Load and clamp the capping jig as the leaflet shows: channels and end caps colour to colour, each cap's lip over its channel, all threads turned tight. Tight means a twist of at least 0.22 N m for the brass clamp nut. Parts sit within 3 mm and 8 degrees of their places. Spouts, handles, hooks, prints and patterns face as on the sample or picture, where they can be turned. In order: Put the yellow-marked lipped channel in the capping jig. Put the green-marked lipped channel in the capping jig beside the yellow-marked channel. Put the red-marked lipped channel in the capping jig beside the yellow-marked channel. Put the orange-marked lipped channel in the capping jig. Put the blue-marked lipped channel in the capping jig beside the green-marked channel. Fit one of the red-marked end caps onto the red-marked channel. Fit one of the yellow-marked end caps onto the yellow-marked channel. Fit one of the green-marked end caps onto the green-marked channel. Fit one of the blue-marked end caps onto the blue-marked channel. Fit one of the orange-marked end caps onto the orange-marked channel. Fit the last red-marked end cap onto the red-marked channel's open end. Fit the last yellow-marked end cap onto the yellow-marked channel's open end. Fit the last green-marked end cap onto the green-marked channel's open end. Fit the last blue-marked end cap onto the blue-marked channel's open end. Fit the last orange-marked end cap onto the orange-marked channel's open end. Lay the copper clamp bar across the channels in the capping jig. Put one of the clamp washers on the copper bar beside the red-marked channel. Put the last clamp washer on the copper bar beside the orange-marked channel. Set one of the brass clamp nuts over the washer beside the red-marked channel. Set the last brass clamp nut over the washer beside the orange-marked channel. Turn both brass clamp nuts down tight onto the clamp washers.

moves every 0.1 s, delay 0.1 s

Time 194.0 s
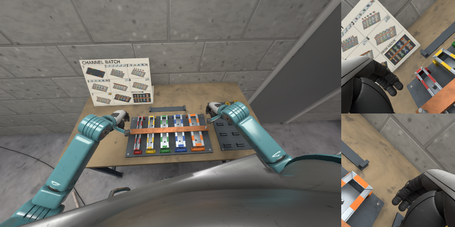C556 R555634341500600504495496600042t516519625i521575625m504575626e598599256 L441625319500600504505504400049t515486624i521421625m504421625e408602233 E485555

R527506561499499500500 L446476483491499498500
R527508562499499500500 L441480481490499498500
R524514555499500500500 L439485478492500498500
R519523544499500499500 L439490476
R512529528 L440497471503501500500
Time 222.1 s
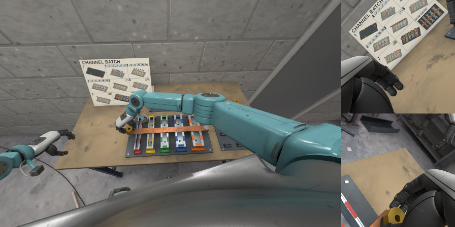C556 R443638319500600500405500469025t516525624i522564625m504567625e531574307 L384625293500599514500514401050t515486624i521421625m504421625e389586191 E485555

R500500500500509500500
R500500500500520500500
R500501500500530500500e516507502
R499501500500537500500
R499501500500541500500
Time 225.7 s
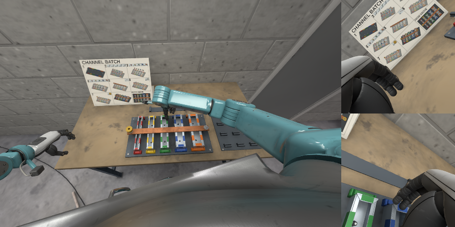C556 R501634342499598478544520588047t515516624i521578626m505578625e558583307 L384625293500599514500514401050t515486624i521421625m504421625e389586191 E485555

R564505524499514500500
R564504524500511500500
R564504523501508499500
R564504523502504499500e541488493
R564505522503501499500e540486491
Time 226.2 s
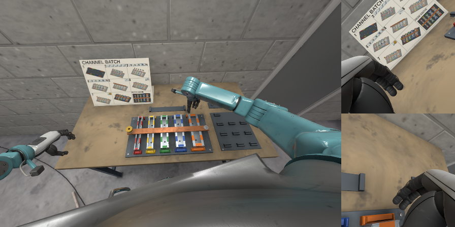C556 R534637354495597478562520576047t515516624i521578626m505578625e579580304 L384625293500599514500514401050t515486624i521421625m504421625e389586191 E485555

R563505522503499499500e537486489
R563505522504496499500e534486487
R563506523505494499500e533486486
R564506522506493499500e530486486
R563505522506492499500
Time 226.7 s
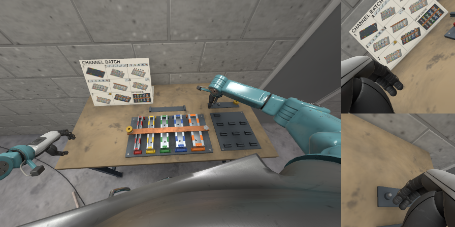C556 R567640367497599485558514581047t515516624i521578626m505578625e599573299 L384625293500599514500514401050t515486624i521421625m504421625e389585191 E485555

R563505522506491499500
R563506522506491499500
R563505522506491500500
R561506521506491500500
R556506519506492500500
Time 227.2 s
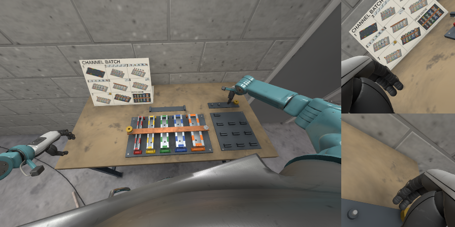C556 R601642378500600494544505590047t515516624i521578626m505578625e609568293 L384625293500599514500514401050t515486624i521421625m504421625e389586191 E485555

R542510515505494500500
R524514510503497500500
R509514504
R502508501
hold
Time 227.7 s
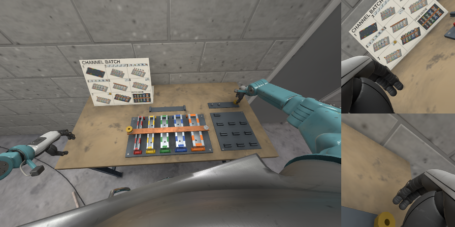C556 R616648384500600500537500593047t515516624i521578626m505578625e605570295 L384625293500599514500514401050t515486624i521421625m504421625e389586191 E485555

hold
hold
R499507500500499500500t500503500i500497500m500497500
R499514500500498500500t500505500i500495500m500495500
R499516500t500505500i500495500
R499514500t500505500i500495500m500495500
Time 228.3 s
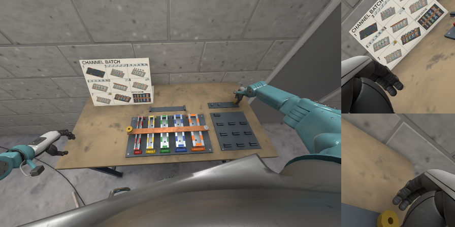C556 R616651384500600500536500593043t515518624i521576626m505576625e603571296 L384625293500599514500514401050t515486624i521421625m504421625e389586191 E485555

R500508500t500504500i500495500m499495500
Rt500504500i500494500m499495500
Rt500504500i500494500m500495500
Rt500499500i500494500m500499500
Rt500503499i500498499m500499499
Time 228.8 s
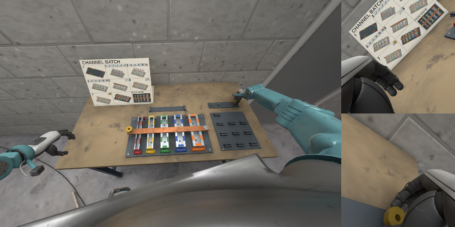C556 R616655384500600500536500593031t515523625i521568626m504569626e600573297 L384625293500599514500514401050t515486624i521421625m504421625e389586191 E485555

Rt500512497i500494498m500497498
Rt501520495i500491497m500494498
Rt501514497i500493498m500495499
hold
Rm501494498
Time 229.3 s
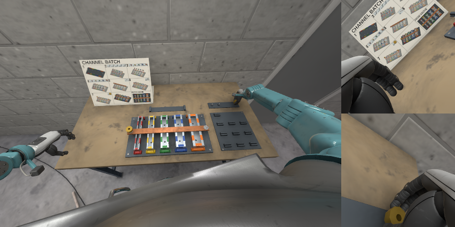C556 R616655384500600500536500593026t516526624i521565625m504569625e600573297 L384625293500599514500514401050t515486624i521421625m504421625e389586191 E485555

hold
Rt500512497
hold
R499493499500498500500 L503494502499498500500t500497500i500501500m500501500
R497481497500495500500 L509484507497496501500t501492499i500504499m500503499
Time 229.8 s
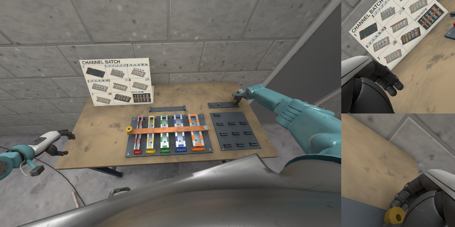C556 R616655384500600500536500593026t516526624i521565625m504569625e600573297 L384625293500599514500514401050t515486624i521421625m504421625e389586191 E485555

R491475490499486501500e530479484 L522482516493492501500t500497500i500501500m500501500
R483479480498474502500 L538487527488486501500t501492499i500505500m500503500e504520556
R476486473497465502500t500514496i499492498m500494498 L550494535485482501500t500503500i500500501m500500501e516528574
R473489470497461502500t500516496i499491498m500493498 L555498537487482500500
R469489468497459502500t501518495i499490497m500492498 L558504533491485500500m500499500
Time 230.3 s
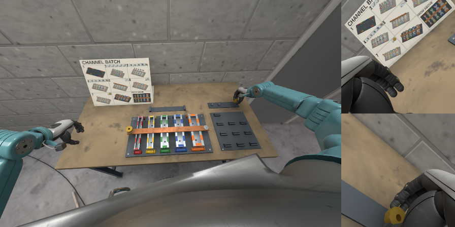C556 R609645377499600497503503600026t516526624i521565625m504569625e613565289 L398619303498600498518498402039t516479624i521425625m504424625e391593212 E485555

R465488466498459501500 L560509527497489500500
R459487463499459501500m501492497 L561514522502492499500
R454487460499460501500 L561519519506494499500
R450487459500462501500 L555524516507496500500
R448487459501466501500 L545529512506498500500
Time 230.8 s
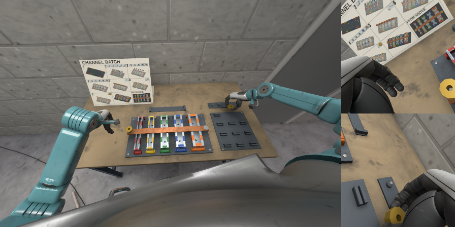C556 R590640358502600495437506577025t516526624i521564625m504568625e621558282 L429624317500600493537494407045t515483624i521423626m504423625e411603235 E485555

R447488460501468502500 L529530508505499500500
R447488461502470503500 L513528504
R449489463502473503500 L503520500
R453490465501475502500 L500509499
R463495474501480502500
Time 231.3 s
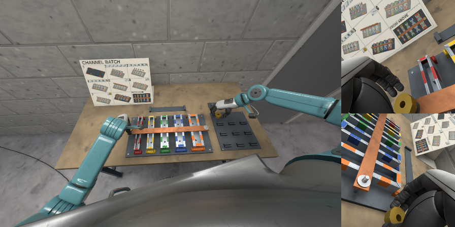C556 R564634338502600499405502532025t516526624i521564625m504568625e623556279 L443638321500600500539500408045t515483624i521423626m504423625e421607234 E485555

R477503484500488502500
R489507492500495501500
R496506497500498501500
hold
R500500500
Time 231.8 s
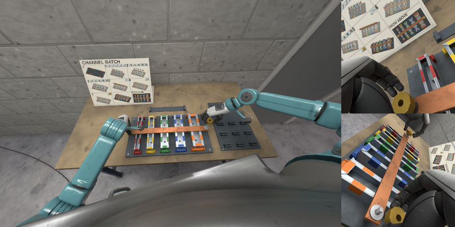C556 R553634330500600500401500512025t516526624i521564625m504568625e621559281 L443638320500600500539500408045t515483624i521423626m504423625e421607233 E485555

hold
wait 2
R496499495
R493499489
R492501488
R493503490t500518495
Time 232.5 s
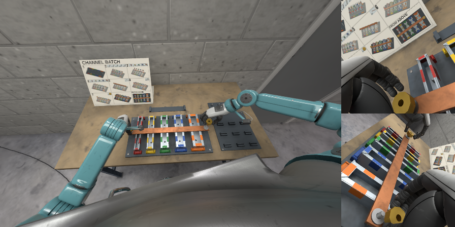C556 R551634328500600500401500512025t516526624i521564625m504568625e621559280 L443638320500600500539500408045t515483624i521423626m504423625e421607233 E485555

R496504494
R499504498e499500502
R500504500e499499503
R500505500
R500506500
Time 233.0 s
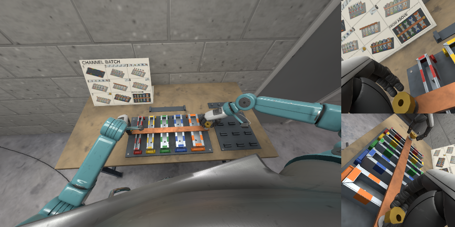C556 R550636325500600500401500512025t516526624i521564625m504568625e621559280 L443638320500600500539500408045t515483624i521423626m504423625e421607233 E485555

R500507500
hold
hold
R500500501
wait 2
R500500500500509499500t500523493i500488496m500491497 L500501501t500495501i500506500m500505500
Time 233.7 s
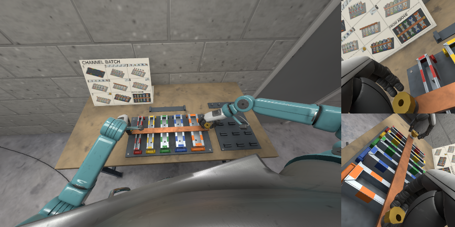C556 R550639325500600500401500512025t516526624i521564625m504568625e621560281 L443638321500600500539500408045t515483624i521423626m504423625e421607233 E485555

R500500500500520499500i499487496m500490497
R499501500499528500500t500524492 L500500501t500495500i500506500m500505500
R499501501499532500500i499487496m501490496e505503487 Lt500495500i500507500m500505500
R498500501500534500500e503514482 L500500500500501500500t500495500i500507500m500505500
R498501501500538500500e500526476 L500500500500502500500t500501500i500507500m500505500
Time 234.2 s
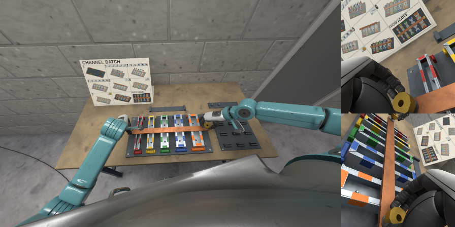C556 R549639325500600499411500545025t515526624i521564625m504568625e623559277 L443638321500600500539500408034t515478625i521430626m504428625e421607234 E485555

R498501502500543500500 L500500500500504500500t500501500i500502500m500505500
R499500503500549500500 L500500500500513500500m500505500e484494499
R499500504501553500500 L501501500499533500500t500498500i500504499m500501500
R500500504501556499500t503524492 L501501499499550500500t500489498i500510498m500502499
R501500504500557499500 L501501499499558499500t501479495i500516495m500505497
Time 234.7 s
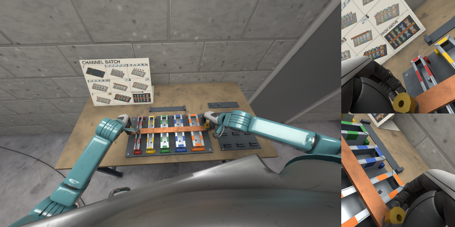C556 R548639326500600499470500595025t514526624i522563625m504569625e618578265 L443639321499600500517500401030t515479625i521433626m504434626e414605233 E485555

R501500504500553500500 L500500499500555499500t502472491i499521492m500509496
R501500503500542500500 L500500499500545499500
R501500501500529499500 L499499499500532499500t503473492i498521493m501509497
R501500501500514499500 L499499500500517499500
R500500500500504499500
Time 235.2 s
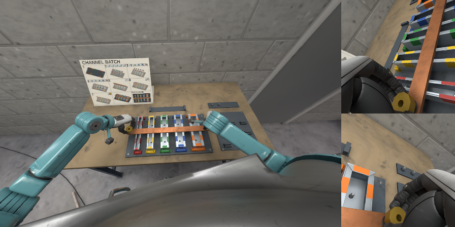C556 R548639327499600500549501587025t515526624i522564625m504568625e594601260 L443639320500600500437500422026t515476624i521434626m503435625e395592239 E485555

hold
hold
R503499499500498500500t502515496i499492498m500494498 L500500500500498500500t501483496i500514496m500505498
R505499498500497500500t500503500i500499500m500499500 L500500500500497501500t500497500i500502500m500501500
R505499498500494500500t499499500i500501500m500501500 L500500500500494501500t500501500i500499500m500499500
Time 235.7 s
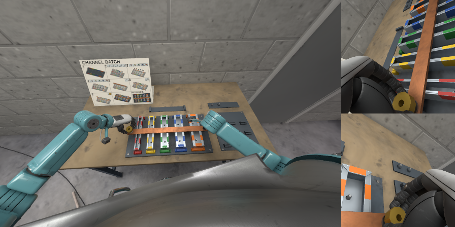C556 R549639327500600500552500585025t516526624i522564625m504568625e593601260 L443639320501600500434500425027t516476625i521434626m504435625e395591239 E485555

R504499499500487500500t498499500i500501500m500502500 L500500499500487500500t500501500i499498500m500498500
R503500499500469499500t498499500i500501500m500503500e538474502 L500500499500469500500t500502500i499498500m500498500
R501500499500451500500t498499499i500502499m500503500 L500500500500452500500t500502500i500498500m500497500
R500501499499442500500t498496499i500507499m500504500 L500500501500443500500t500505500i500492499m500494500
R500500499499441500500i499508499 L500499501500441501500t500504500m500494500
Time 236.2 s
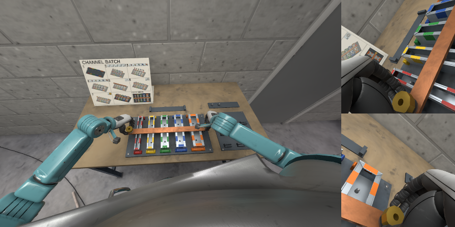C556 R550638327500600500513500599033t516522625i522567625m504571625e608591261 L443639320500600499470500405033t515479625i520431627m504432625e401597235 E485555

R499500499499445501500i499506500m500501500 L499499501500445501500t500501500i500496499
R499499499499450502500t500500501i499502501 L499500501501450501500t500499500e549514509
R500499499500455502500 L500500500500456501500i500502500e536505516
R501499500500460501500 L501500500500462501500
R502499500500464501500m500500501 L500500500500467501500t500499500
